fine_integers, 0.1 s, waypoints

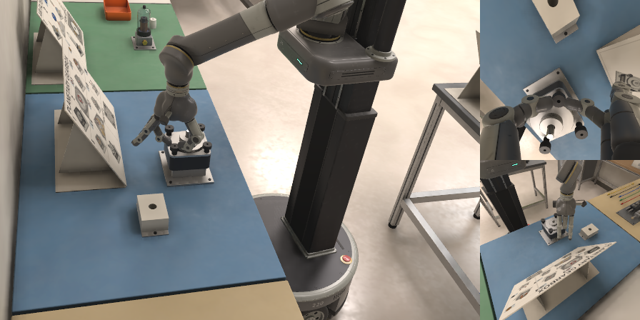R 553 149 121, 0 1 -100, 76 -65 0, 18, tips 0 -23 159, 30 103 173, 0 18 161, -30 101 174. Base. Camera 960 1364 1044, -37 -72 -59, -92 37 12
55272,14868,12058,-28487,-13152,-64,1816,0,-2343,15851,3034,10317,17329,0,1803,16058,-3034,10111,17382,0,0,0

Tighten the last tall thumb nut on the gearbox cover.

55276,14876,12059,-28603,-12904,-63,410,0,-712,14910,3034,10807,16988,0,-735,14505,-3034,9855,17514,16,0,-4
